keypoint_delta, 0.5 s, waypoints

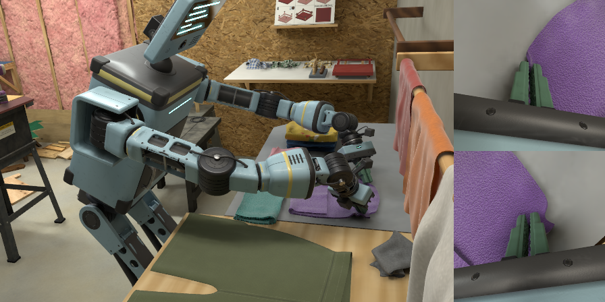R 346 653 1105, 46 80 39, 66 -1 -75, 5. L 416 653 1287, 22 75 -62, -94 0 -33, 5. Base. Camera 1512, -3 38 93, 100 7 0

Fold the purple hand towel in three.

R498505501502501498496501505 L500503500496502499504502502 B500500500
